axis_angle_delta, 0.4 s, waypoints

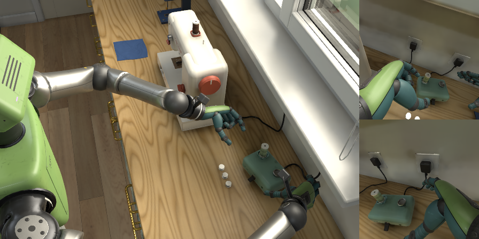R 748 -162 104, 0 69 -72, 100 -1 0, 96, tips 15 -26 115, 21 121 115, 4 121 116, -12 121 113, -28 115 94. L 658 30 171, 35 -68 -65, -89 -46 1, 40, tips 15 -9 124, 15 -84 126, 6 -44 74, -10 -40 66, -21 -39 60. Camera 210 -652 1144, 23 62 -75, 94 -35 0

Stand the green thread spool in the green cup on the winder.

right position: -2.7 -3.3 3.1; rotation: 0.43 0.49 0.76 0.2; thumb: -0.1 -0.2 0.0; index: 0.0 -0.1 0.1; middle: 0.0 0.0 0.0; ring: 0.0 0.0 0.0; little: -0.1 0.2 -0.3
left position: 0.0 0.0 0.1; gripper: 4.0; thumb: 0.0 0.0 0.0; index: 0.0 0.0 0.0; middle: 0.0 0.0 0.0; ring: 0.0 0.0 0.0; little: 0.0 0.0 0.0
